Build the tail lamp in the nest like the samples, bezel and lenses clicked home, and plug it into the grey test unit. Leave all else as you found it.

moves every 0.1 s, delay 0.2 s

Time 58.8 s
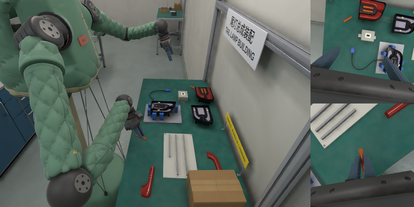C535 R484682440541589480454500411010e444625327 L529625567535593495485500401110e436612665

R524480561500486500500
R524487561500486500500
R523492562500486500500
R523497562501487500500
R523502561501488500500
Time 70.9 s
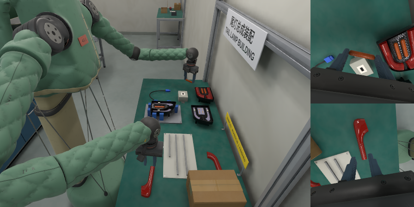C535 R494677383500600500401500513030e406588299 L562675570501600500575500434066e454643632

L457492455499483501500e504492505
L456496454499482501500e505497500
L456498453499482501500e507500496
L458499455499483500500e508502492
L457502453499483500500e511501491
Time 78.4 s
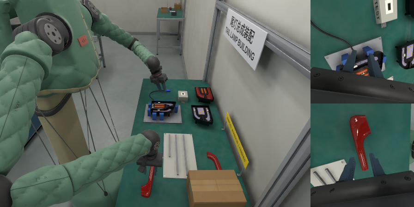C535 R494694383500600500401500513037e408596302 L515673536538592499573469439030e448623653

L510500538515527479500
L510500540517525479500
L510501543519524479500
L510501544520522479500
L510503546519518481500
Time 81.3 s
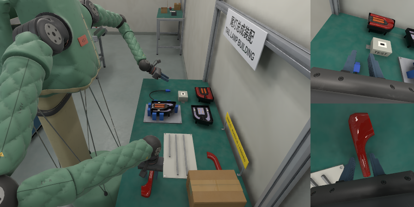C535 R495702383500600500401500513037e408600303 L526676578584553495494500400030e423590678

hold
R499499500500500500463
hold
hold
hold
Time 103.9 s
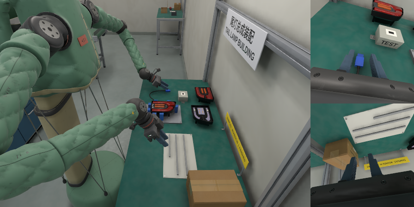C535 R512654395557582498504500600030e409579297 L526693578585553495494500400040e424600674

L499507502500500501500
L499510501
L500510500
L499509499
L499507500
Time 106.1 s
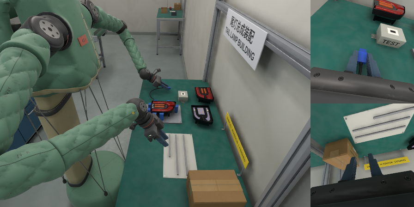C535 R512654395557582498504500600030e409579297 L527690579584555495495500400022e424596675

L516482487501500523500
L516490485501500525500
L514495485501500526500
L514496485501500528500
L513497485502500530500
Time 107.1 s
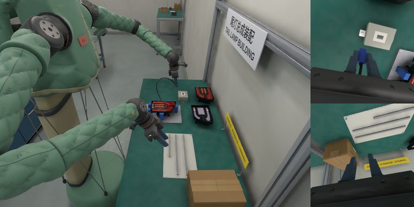C535 R512654395557582498504500600030e409579297 L544680563496600500494500400022e466599657

L522505479502500532500
L518509482501500524500
L511511489501500514500
L505509496501500507500
L501503500
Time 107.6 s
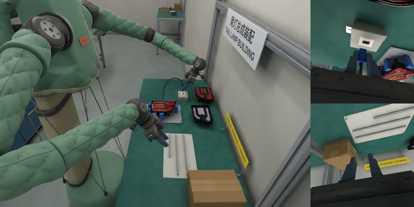C535 R513655395557582498504500600030e409579297 L553684554450587502495499400022e488608633

hold
hold
hold
R500499501
hold
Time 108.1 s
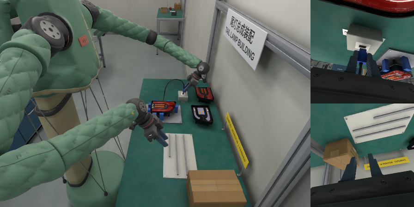C535 R512654395557582498504500600030e408579297 L554685553447585503494500400022e489608631

L500499502
hold
L499499502
hold
hold
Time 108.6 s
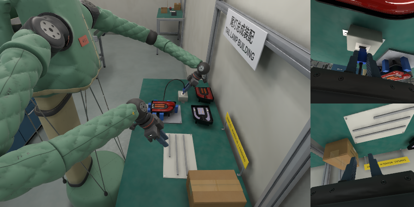C535 R512654395557582498504500600030e409579297 L555686553447585503494500400022e489608631

L498500501499499500500
L497502502
L497503502
L498503501
L499504500
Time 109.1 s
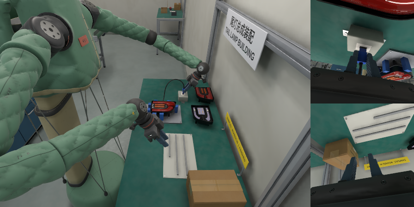C535 R512654395557582498504500600030e409579297 L554687553447585502495499400022e489609631

L499504501
L499504501
L499504501
L499506501
L499508501
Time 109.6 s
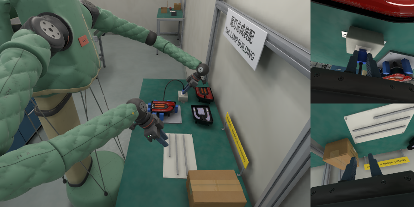C535 R512654395557582498504500600030e409579297 L554689553446584502495499400022e489610631

L498508501
L497510501
L497511501
L496512501
L496509501
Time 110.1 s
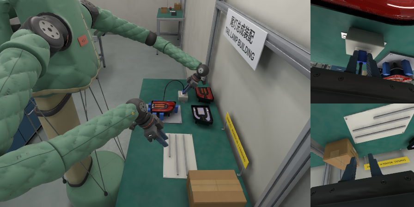C535 R512654395557582498504500600030e409579297 L554691553446584502495499400022e489611630

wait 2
L498505501
L499501501
L499500501
L499500501499500499518
hold
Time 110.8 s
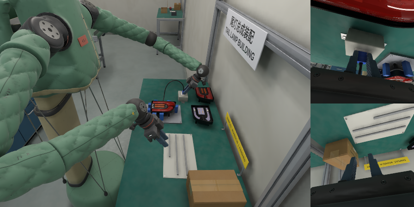C535 R513654395557582498504500600030e409579297 L554691553446584502495499400022e489611630

hold
hold
L500498500
L505490500
L510481500e511491493
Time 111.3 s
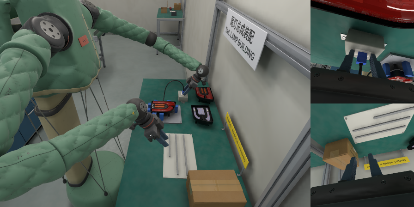C535 R512654395557582498504500600030e409579297 L554691553446584502495499400040e489611630

L515474501500500498500
L517471504500500496500
L517473515499500487500
L515477528499500478510
R498498502 L512478540499500476500
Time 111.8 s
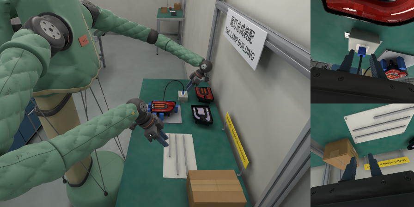C535 R513654395557582498504500600030e409579297 L561680554451587501495499400040e490604633

L509480545499500480500
L506485537499500488500
L504490526499500495500
L502496512
hold
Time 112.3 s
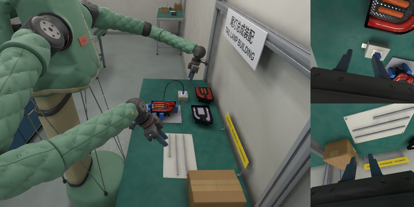C535 R512654395557582498504500600030e408579297 L567670574482598500494499400050e477596650

L499499500
hold
hold
hold
L498498500
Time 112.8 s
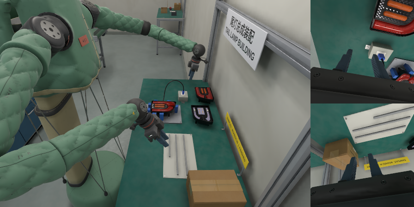C535 R513654395557582498504500600030e409579297 L567670575482598500495499400050e476595650

hold
hold
hold
L498498500
hold
hold
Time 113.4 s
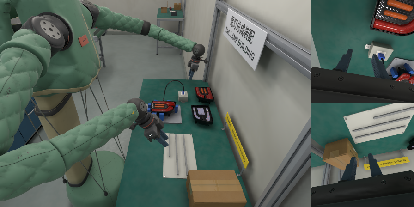C535 R512654395557582498504500600030e409579297 L567670575482598500495499400050e476595650

hold
hold
hold
hold
hold
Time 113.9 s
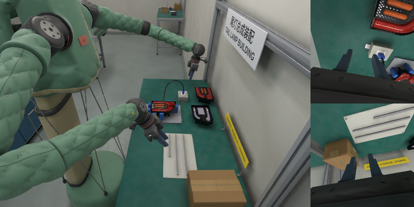C535 R512654395557582498504500600030e409579297 L567670575482598500495499400050e476595650

hold
hold
hold
hold
hold
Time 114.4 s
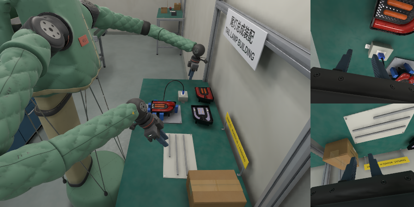C535 R512654395557582498504500600030e409579297 L567670575482598500495499400050e476595650

done
